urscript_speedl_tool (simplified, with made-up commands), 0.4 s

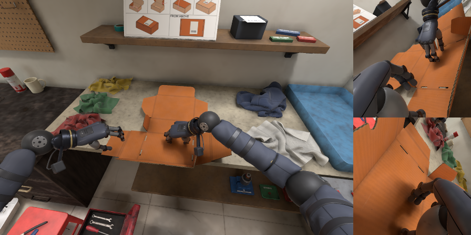R 7 556 423, 1 96 27, -98 -4 20, 51, tips 12 16 124, 23 80 125, 6 83 125, -10 41 65, -21 39 58. L -239 483 361, 34 89 29, -75 44 -49, 44, tips 15 -17 125, 23 -76 125, 6 -76 125, -10 -40 66, -21 -39 59. Base. Head 8 44. Camera 1394, 0 69 72, 100 0 0

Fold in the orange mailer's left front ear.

right: speedl(in_tool([0.000, 0.000, 0.000, 0.00, 0.00, 0.00]), a=5)
right: rq_move(105)
right: set_thumb([0.000, 0.000, 0.000])
right: set_index([0.000, 0.000, 0.000])
right: set_middle([0.000, 0.000, 0.000])
right: set_ring([0.000, 0.000, 0.000])
right: set_little([0.000, 0.000, 0.000])
left: speedl(in_tool([0.109, 0.063, 0.079, 0.06, 0.05, -0.20]), a=5)
left: rq_move(136)
left: set_thumb([0.000, 0.000, 0.000])
left: set_index([0.000, 0.000, 0.000])
left: set_middle([0.000, 0.000, 0.000])
left: set_ring([0.000, 0.000, 0.000])
left: set_little([0.000, 0.000, 0.000])
set_base([0.000, 0.000, 0.000])
set_head([0.00, 0.00])
